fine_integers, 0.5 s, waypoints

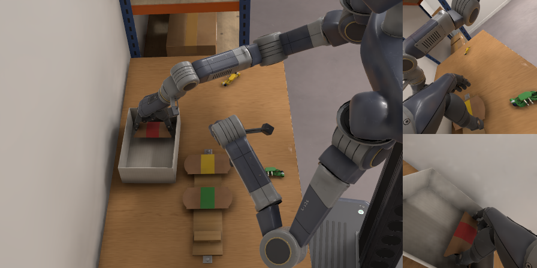R 656 -43 793, 1 -1 -100, 99 15 1, 63, tips 16 -6 124, 16 98 125, 7 45 63, -10 42 56, -22 42 51. L 398 45 845, 0 0 -100, -28 96 0, 85, tips 15 3 125, 21 -96 125, 4 -96 125, -13 -96 122, -28 -98 106. Base. Camera 249 951 1993, 16 -63 -76, -98 -19 -5
65604,-4311,79272,20452,23675,-16,6253,1587,-576,12421,1612,9842,12550,663,4512,6251,-977,4188,5600,-2189,4158,5100,39834,4513,84534,-4364,31102,-26,8464,1530,334,12460,2092,-9643,12515,398,-9618,12545,-1296,-9649,12190,-2824,-9769,10586,0,0,0

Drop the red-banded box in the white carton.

65596,-4339,77399,20454,23667,15,4708,1800,3607,12329,1760,5802,12494,666,4429,6308,-989,4172,5625,-2117,4074,5167,39840,4528,84527,-4366,31105,-26,8479,1536,427,12469,2095,-9633,12589,407,-9577,12539,-1292,-9666,12188,-2815,-9795,10598,-3,-4,2
